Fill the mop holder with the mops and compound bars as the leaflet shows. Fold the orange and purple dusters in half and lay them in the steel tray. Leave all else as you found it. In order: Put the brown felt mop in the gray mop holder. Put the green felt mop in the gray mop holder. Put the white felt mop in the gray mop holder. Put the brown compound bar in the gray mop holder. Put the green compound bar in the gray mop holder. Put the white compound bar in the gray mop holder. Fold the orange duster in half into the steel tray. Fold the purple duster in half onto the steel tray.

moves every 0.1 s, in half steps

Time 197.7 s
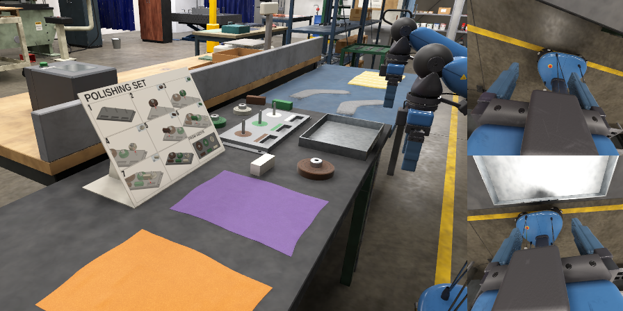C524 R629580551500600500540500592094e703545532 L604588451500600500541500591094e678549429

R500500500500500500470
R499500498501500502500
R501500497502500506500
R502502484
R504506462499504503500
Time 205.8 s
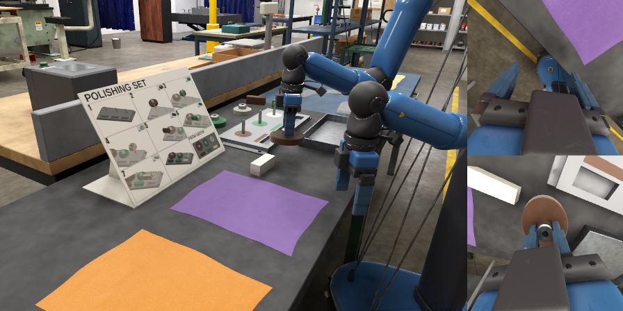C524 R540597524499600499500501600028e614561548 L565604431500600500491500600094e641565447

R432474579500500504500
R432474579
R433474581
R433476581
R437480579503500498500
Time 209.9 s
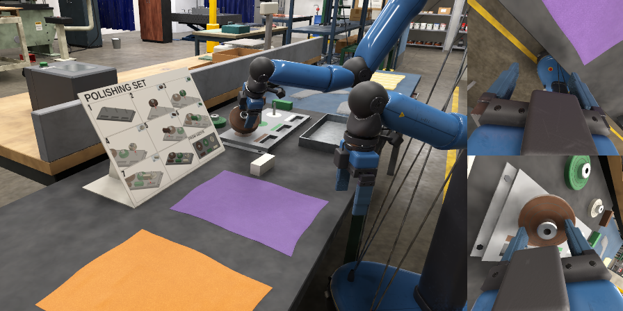C524 R510598558484582555478443579071e596554546 L565604431500600500491500600094e641565447

R495502508501502490460
R497500507500502493460
R499500503501502497460
R500500500500500500460
R500498500500500500460
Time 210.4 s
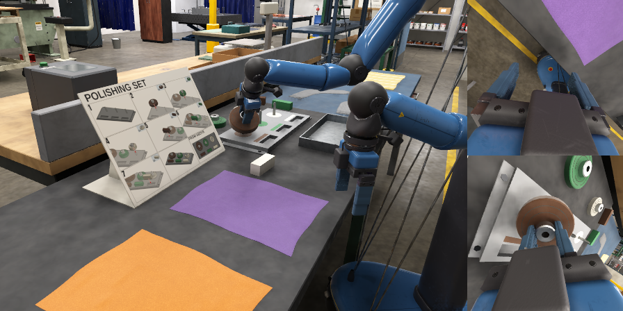C524 R509598559489582556476443579036e593552546 L565604431500600500491500600094e641565447

hold
hold
hold
hold
hold
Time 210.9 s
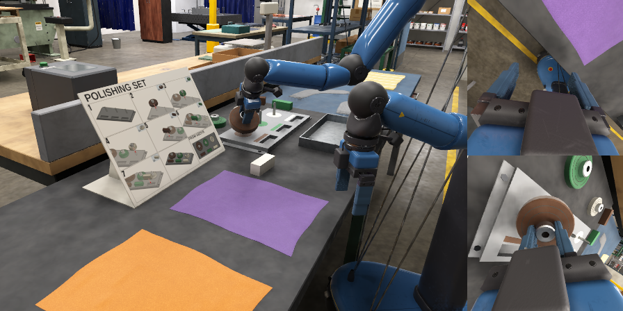C524 R509598559489582556476443579036e593552546 L565604431500600500491500600094e641565447

R500498500498500501500
R501496502490502499500
R500494504477504498500
R500494504469506496500
R499494506466506496500
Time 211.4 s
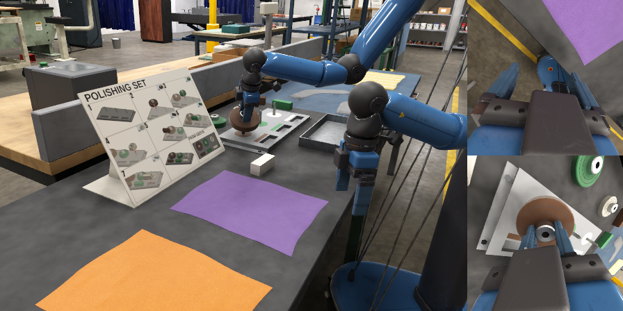C524 R509597560492591540478459589036e592552549 L565604431500600500491500600094e641565447

R500492507466508496500
R500492507466508496500
R500494507466508496500
R499496506466508496500
R499496506470506493500
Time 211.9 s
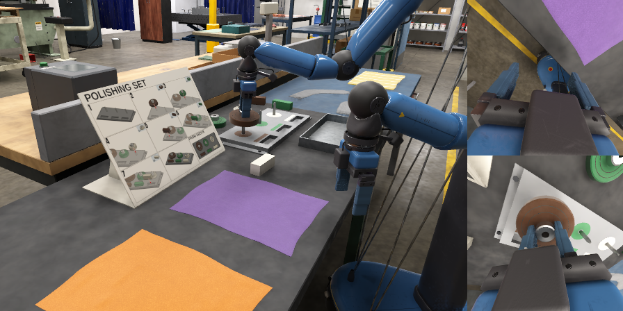C524 R509596562498600509484491598036e589550556 L565604431500600500491500600094e641565447

R499496506475506495500
R500498504484504498500
hold
hold
hold
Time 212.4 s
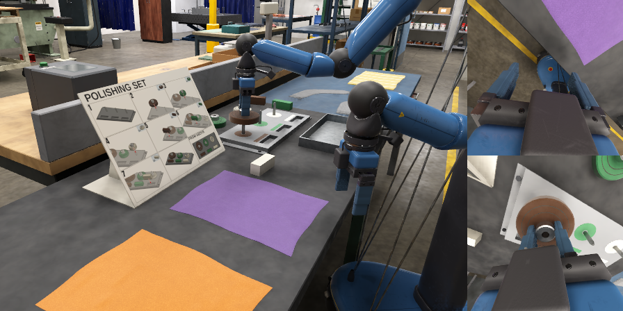C524 R509596563500600500487500599036e588549559 L565604431500600500491500600094e641565447

R499510498502500499500
R499524498
R499538498
R500548500
R500544500
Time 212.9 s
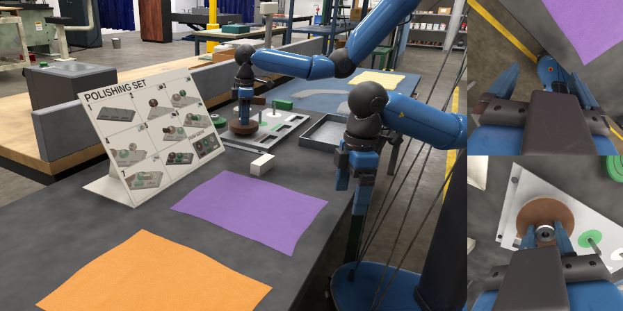C524 R508605563501600500487500599036e588549559 L565604431500600500491500600094e641565447

R502532499500500500519
R502516499
R500506500
hold
hold
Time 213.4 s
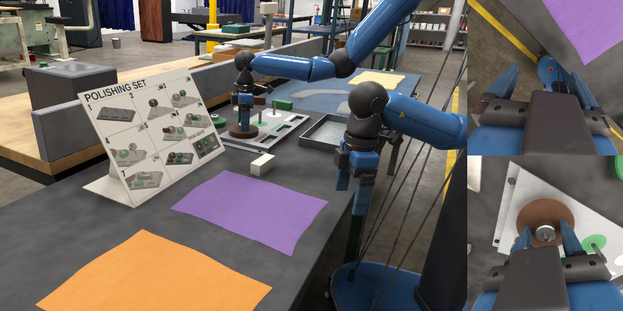C524 R508609563501600500486500599055e588549559 L565604431500600500491500600094e641565447

hold
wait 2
R502482499
R501464502
R499452503
R496450505501502502500
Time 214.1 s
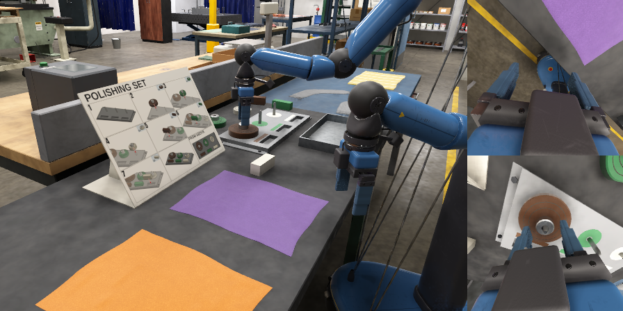C524 R508602563501600500487500599055e588549559 L565604431500600500491500600094e641565447

R484464520501506509500
R470480538503512515510
R458494553504516521500
R447504562504518528500
R445510569503520531500
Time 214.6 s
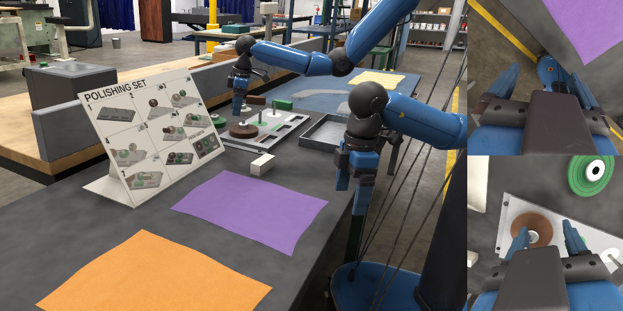C524 R499597574484599504499496600065e587549563 L565604431500600500491500600094e641565447

R445514569503522531500
R445514569502522532500
R445514569500520533500
R448514564499518532500
R456512557500516529500
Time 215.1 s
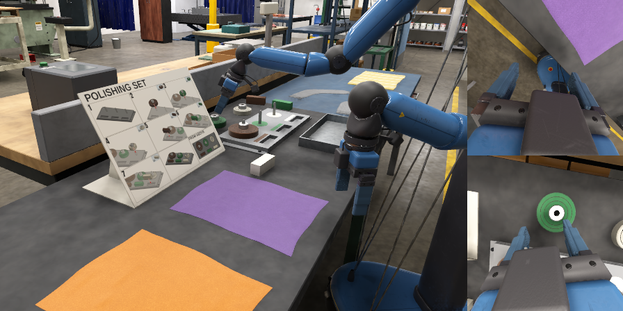C524 R484601593458590510519498598065e587547569 L565604431500600500491500600094e641565447

R468508542500512522500
R480504527500508514500
R490502514
hold
hold
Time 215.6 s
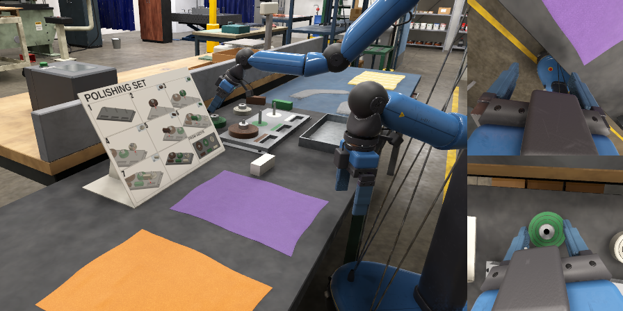C524 R479603600449585513526500597065e586546571 L565604431500600500491500600094e641565448

hold
R499510498501500502500
R499520498
R499530498
R499534498500500500460
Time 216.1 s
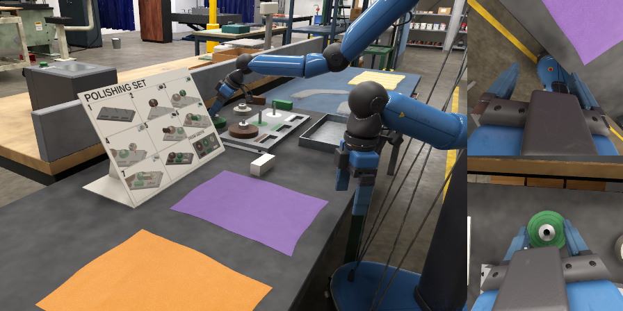C524 R479608599449585514526500597065e586546571 L565604431500600500491500600094e641565447

R502530499500500500460
R502520499500500500460
R500510500
R500502500500500500460
R500500500500500500462
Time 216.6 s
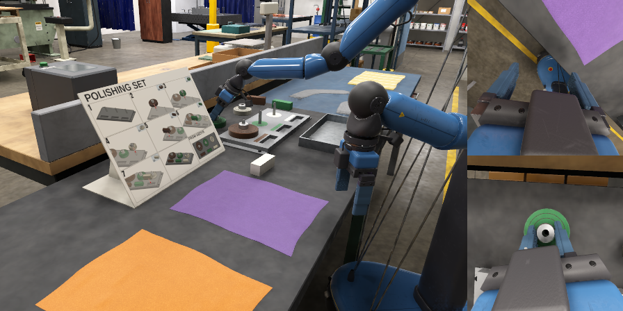C524 R479612599449585514526500597034e585545571 L565604431500600500491500600094e641565447

hold
hold
hold
hold
R502484499
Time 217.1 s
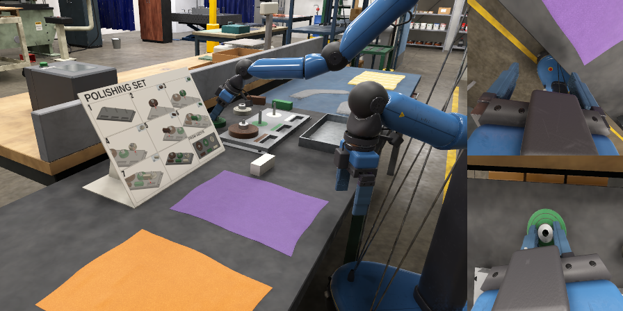C524 R479612599449585514526500597030e585545571 L565604431500600500491500600094e641565447

R504468500
R522454498
R549448495
R572446490
R587448487
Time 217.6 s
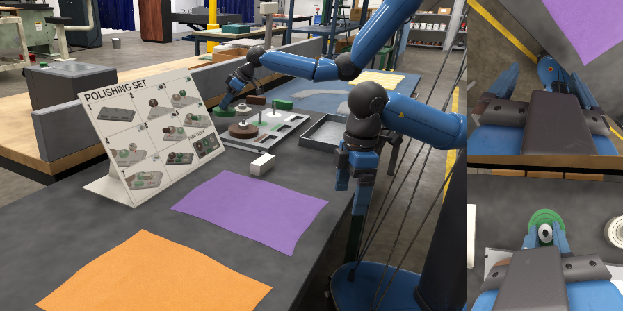C524 R491599597449585514526500597028e596553569 L565604431500600500491500600094e641565447

R594452487
R597456488
R594462487
R590470488
R579480490
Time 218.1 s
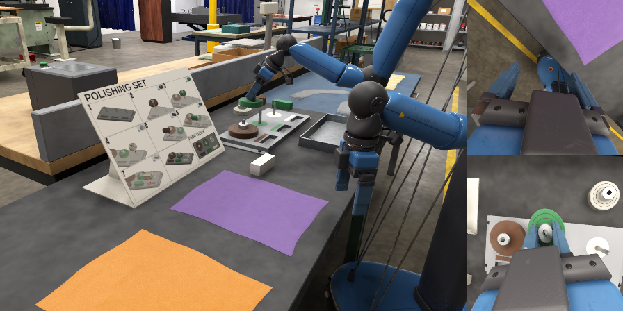C524 R516588593448585514526500597028e618562564 L565604431500600500491500600094e641565447

R564492492
R540508496
R518520498
R504514500
hold
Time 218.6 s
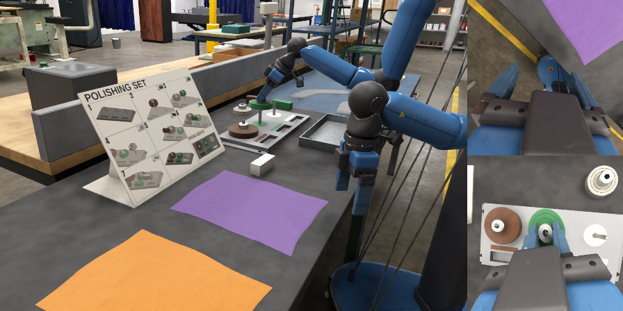C524 R524590592449585514526500597028e627564561 L565604431500600500491500600094e641565447

hold
hold
hold
hold
R503510501
R503522501
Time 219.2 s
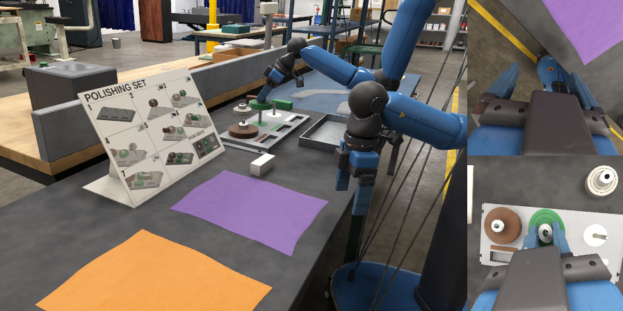C524 R524591592449585514526500597028e627564561 L565604431500600500491500600094e641565447

R502528499
R500530500
R500542500
R503558501
R500562500
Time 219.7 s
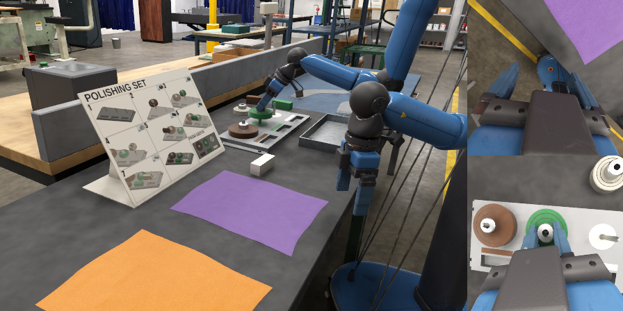C524 R524601592448584514526500597031e629565560 L565604430500600500491500600094e641565447

R502540499499500498523
R502518499
R503504501
hold
R502500499
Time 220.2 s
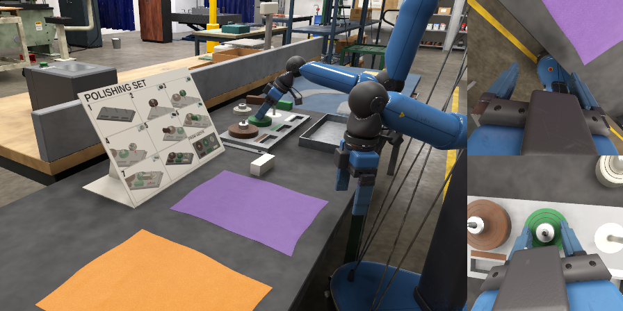C524 R524607592448584514526500597054e630565560 L565604431500600500491500600094e641565447

hold
hold
hold
hold
hold
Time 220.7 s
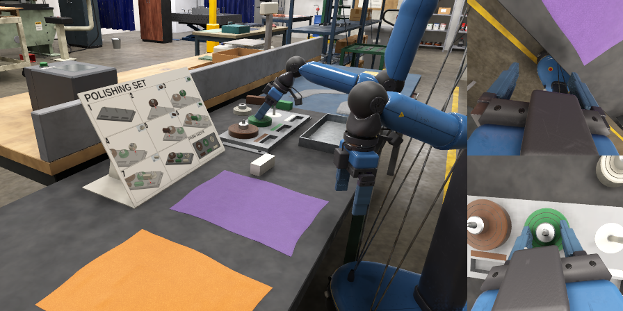C524 R524607592448585514526500597054e630565560 L565604431500600500491500600094e641565447

hold
R500484500
R500468500
R498456501
R498452504499502498500
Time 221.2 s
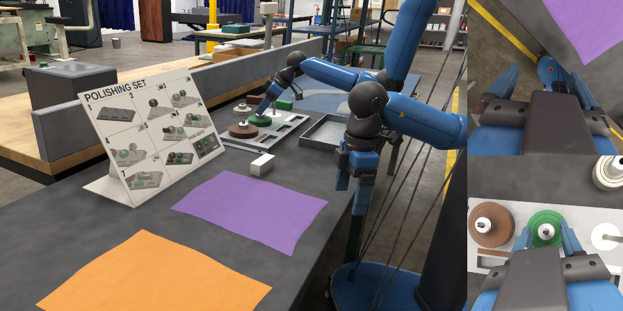C524 R524601592448585514526500597054e629565560 L565604431500600500491500600094e641565447

R492462522498504494500
R487478542496506491510
R477494565494510487500
R470508583492512484500
R469516592491514482500
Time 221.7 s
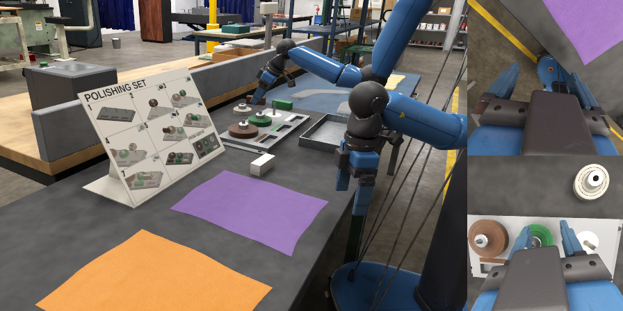C524 R519596606458590513533502594061e616562568 L565604430500600500491500600094e641565447

R470518593493514481500
R470518593494514480500
R470518593495516482500
R473518584495514484500
R477516572496512486500
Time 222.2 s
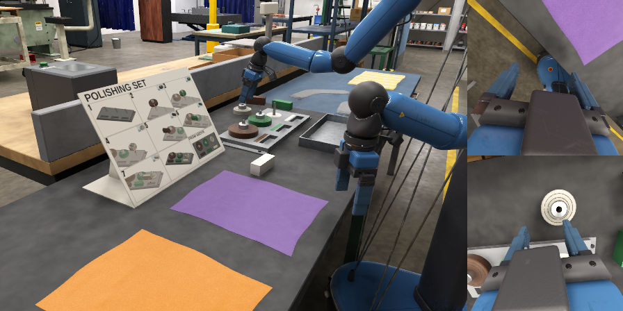C524 R511602631476596511546501589064e594548584 L565604431500600500491500600094e641565447

R482510554498510489500
R488506534500506493500
R495502515
hold
R502498499500500500500
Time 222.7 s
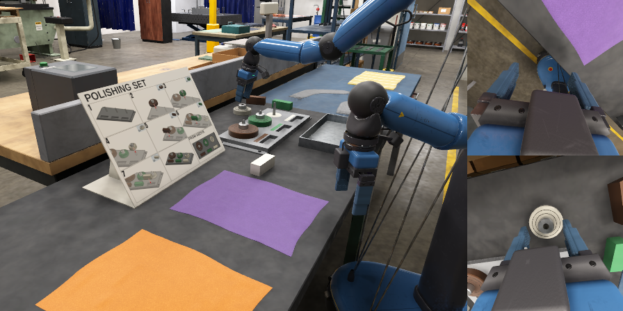C524 R509604640482598511550500587064e586540591 L565604431500600500491500600094e641565448

hold
R498502501
R498510501
R498518501498500501500
R500528500
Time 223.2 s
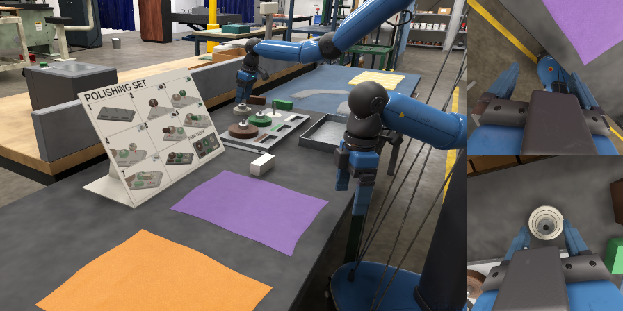C524 R508606640482598510550500587064e586539591 L565604431500600500491500600094e641565447

R500534500501500502460
R500532500500500500460
R500522500500500500460
R500510500
R502502499
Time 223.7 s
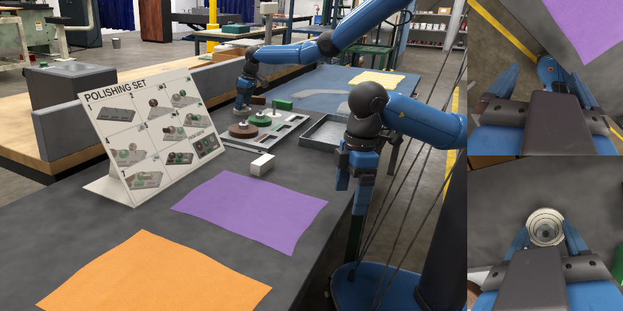C524 R508613640482598510550500587064e585538592 L565604431500600500491500600094e641565447

hold
hold
R500500500500500500460
R500500500500500500460
R500500500500500500490
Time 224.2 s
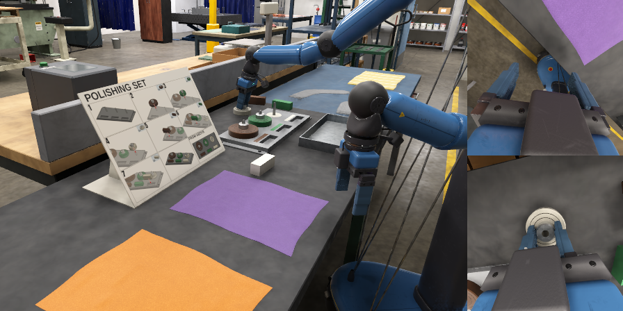C524 R508613640482598510550500587034e585538592 L565604431500600500491500600094e641565447

R500500500500500500490
R500500500500500500490
R500500500500500500490
R500500500500500500490
R500500500500500500490
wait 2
R500486500
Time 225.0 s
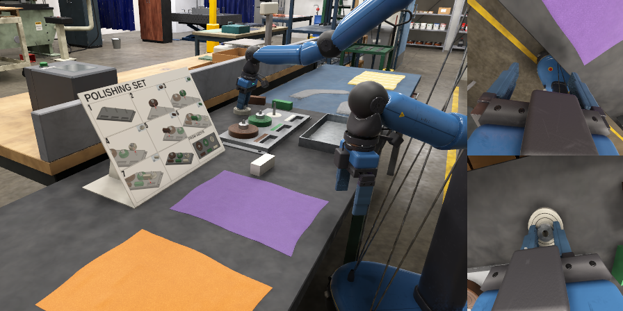C524 R508613640482598510550501587030e585538592 L565604431500600500491500600094e641565447

R502472499
R515458493
R534448483
R552444474
R565446465
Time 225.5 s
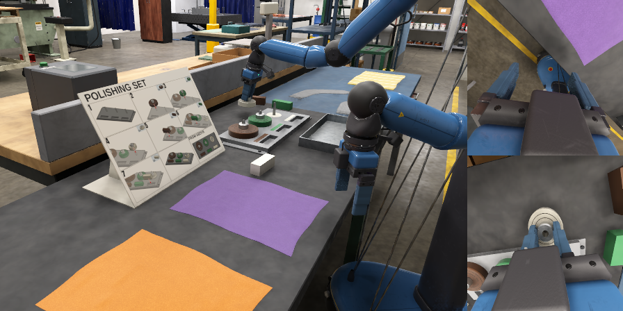C524 R515601636482598510550500587030e593546587 L565604431500600500491500600094e641565447

R572452461
R576456459
R575460461
R572468463
R560482468
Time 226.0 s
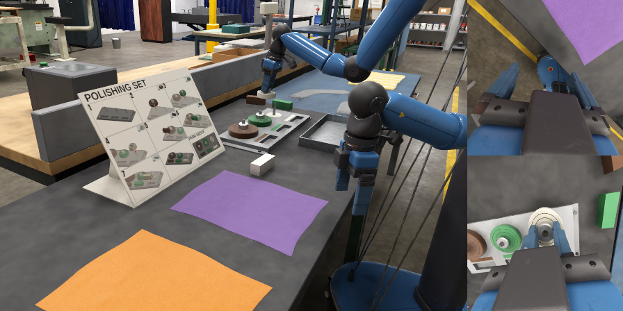C524 R535590625481598510550500587030e609557578 L565604431500600500491500600094e641565447

R546494475
R527508487
R511518495
R503514498
hold
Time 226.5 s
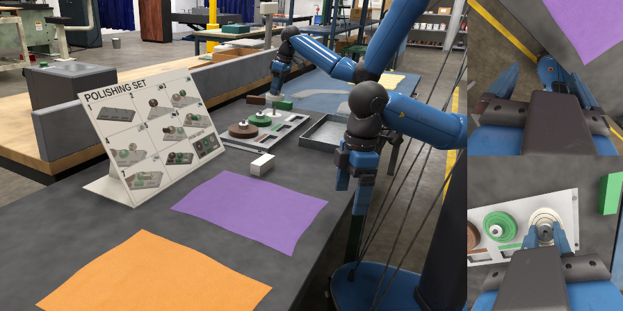C524 R541591622482598510550500587030e615560574 L565604431500600500491500600094e641565447

hold
hold
hold
R500510500
R502520499
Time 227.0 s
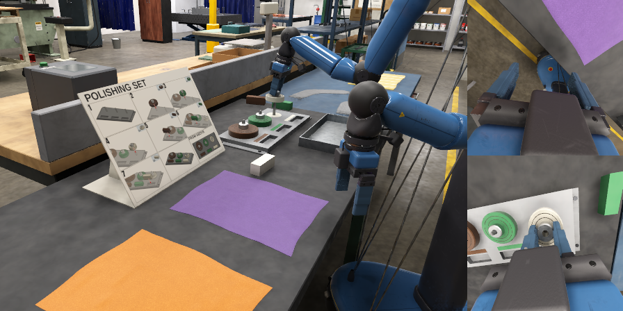C524 R541593622482598510550500587030e615560574 L565604431500600500491500600094e641565447

R503526501
R501530502
R500542500
R500556500
R500548500
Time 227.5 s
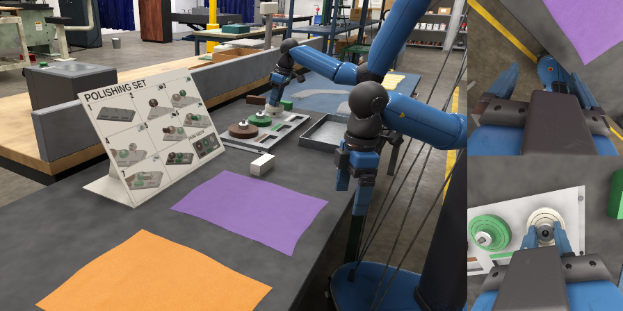C524 R542605622482598510550500587033e617561572 L565604431500600500491500600094e641565447

R500532500500500500522
R500516500
R500506500
hold
hold
hold
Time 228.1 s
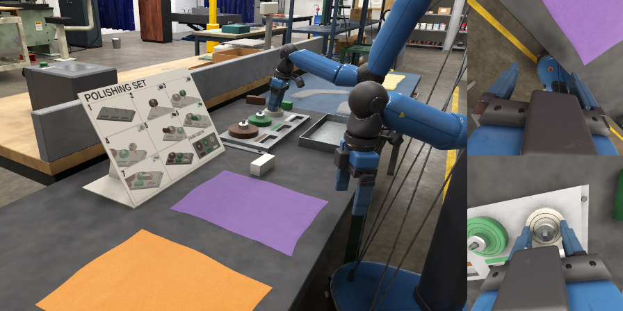C524 R541608622482598510550500587054e618561572 L565604431500600500491500600094e641565447

hold
hold
R502484499
R502468499
R500458500
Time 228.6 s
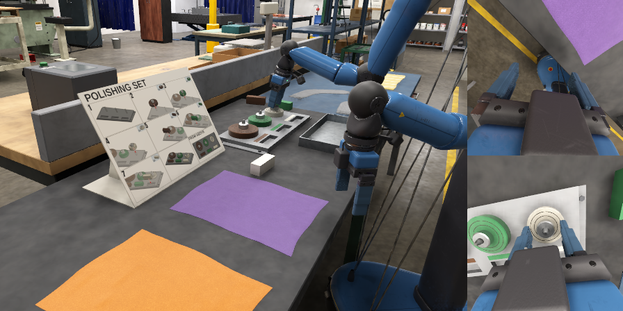C524 R542604622482598510550500587054e617561572 L565604431500600500491500600094e641565447

R499454503
R495462518501496502500
R489476538502494506506
R482490561502492511500
R477500579504490514500
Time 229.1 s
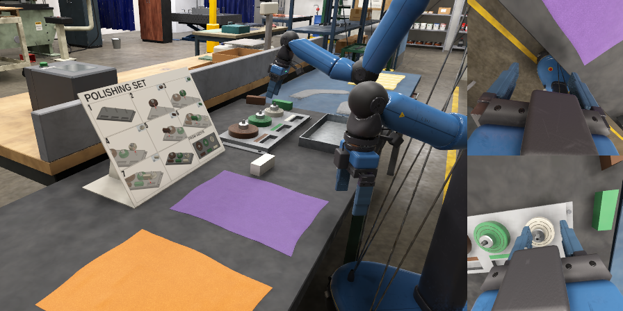C524 R539596632476596510545502589060e614559577 L565604430500600500491500600094e641565447

R475508590506488517500
R472512594507486519500
R472514594507486519500
R472516594507488519500
R473516596509488518500
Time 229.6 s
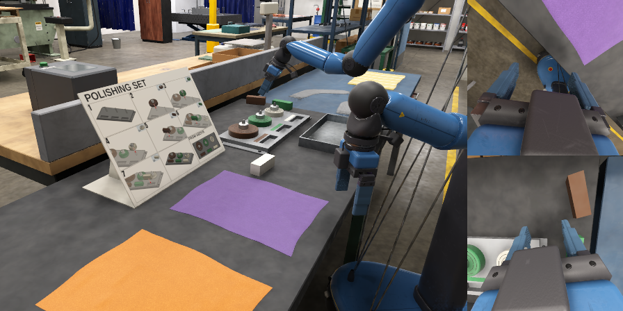C524 R531601658459590512533503594060e609554590 L565604431500600500491500600094e641565447

R472516594509488518500
R476516584508490516500
R480512572509492513500
R486508552506494510500
R490504533504496507500
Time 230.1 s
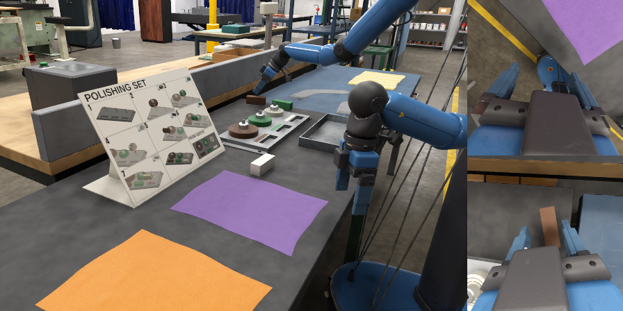C524 R526604677447584513525500597060e604543605 L565604431500600500491500600094e641565448

R495502515502498503500
hold
hold
R500510500
R498520501501500502500
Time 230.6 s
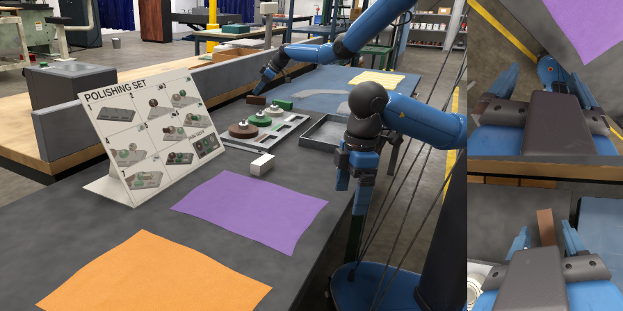C524 R525606678446583514525500597060e603541607 L565604431500600500491500600094e641565447

R498530501
R501534502500500500460
R500530500500500500460
R500520500500500500460
R500510500
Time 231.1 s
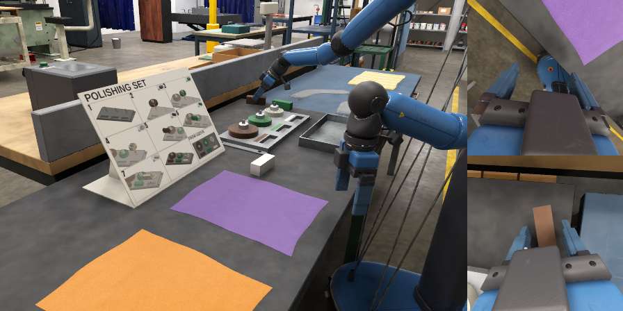C524 R525613679446583514524500597056e602539609 L565604431500600500491500600094e641565447

hold
R502500499500500500460
R502500499500500500465
hold
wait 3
R501484497
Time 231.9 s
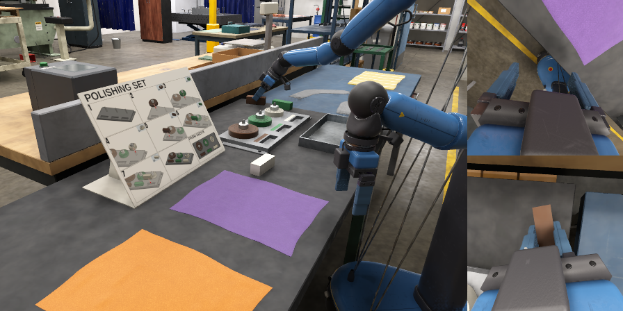C524 R525613678446583514524500597032e602538609 L565604431500600500491500600094e641565447

R500468493
R495456474502492499500
R493456445502482496500
R489462412503472493500
R484470387503464493500
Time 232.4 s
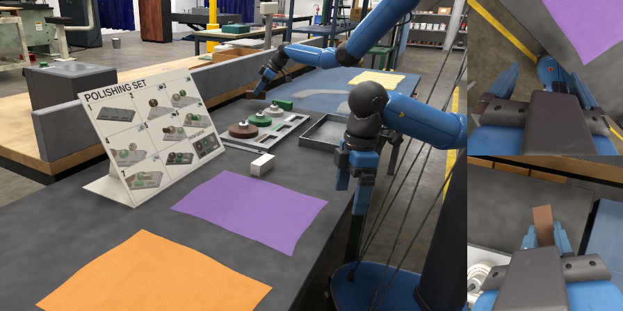C524 R523603664448585507509497600032e605547600 L565604431500600500491500600094e641565447

R483476373501460494500
R485478369500458496500
R489478369500458496500
R495480370501458497500
R501480369500458500500
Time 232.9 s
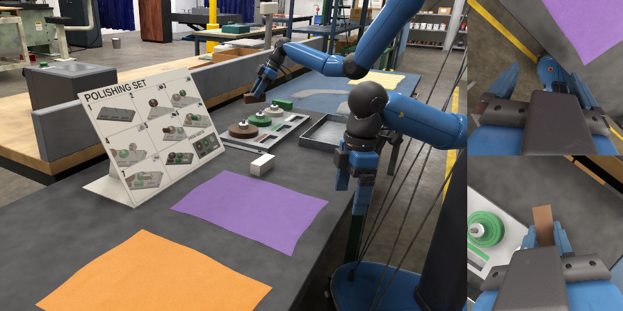C524 R520598628452587488470496595032e608555585 L565604431500600500491500600094e641565447

R504480366498460501500
R507480367498460504500
R510480368498460504500
R513480368499462506500
R515480369497464507500
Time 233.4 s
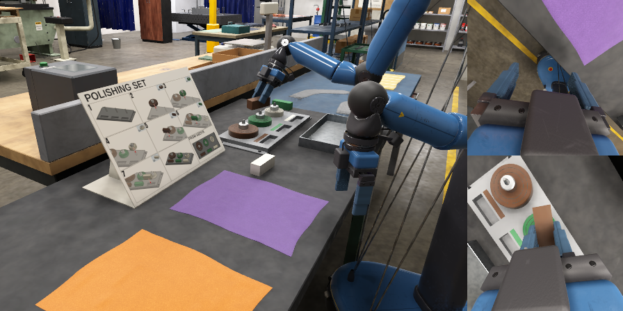C524 R523592592457586472439495579032e615561572 L565604431500600500491500600094e641565447

R520480368495464508500
R524482371497464509500
R524492375497466509500
R522502383497470509500
R518516405495476508500
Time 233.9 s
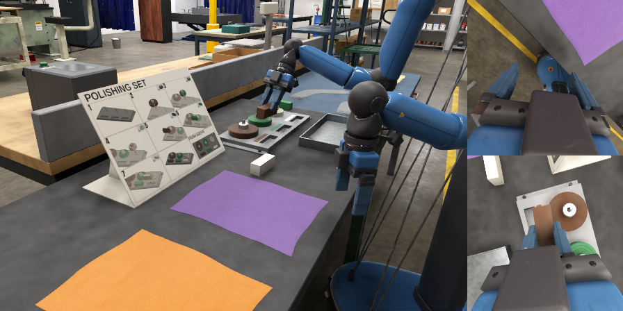C524 R529591558461582457418491557032e624564562 L565604431500600500491500600094e641565447

R512532430497480507500
R509546454499486506500
R507552470498492504500
R505548485
R501536494
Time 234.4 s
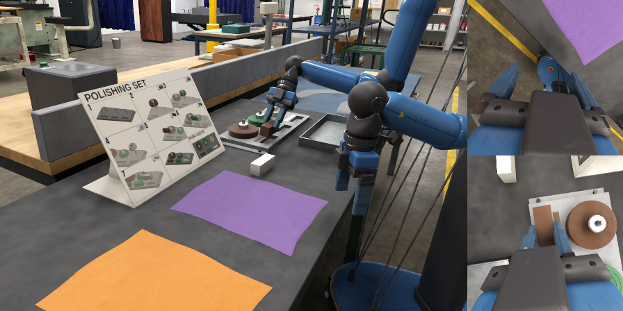C524 R530604549463580452414489550032e630565559 L565604431500600500491500600094e641565447

R500518500
hold
hold
hold
hold
R502506499
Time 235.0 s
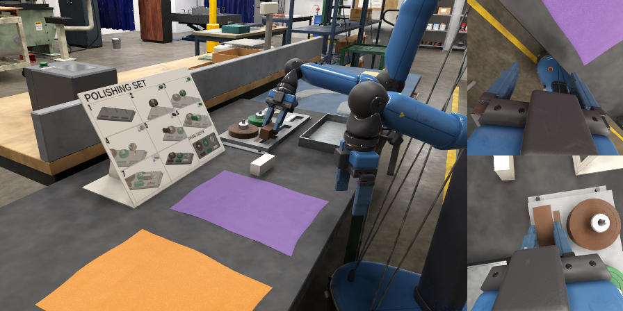C524 R530605549463580453414489550032e630565559 L565604431500600500491500600094e641565447

R502512499500498500500
R502514499
R501510502
R504506502
R507502503
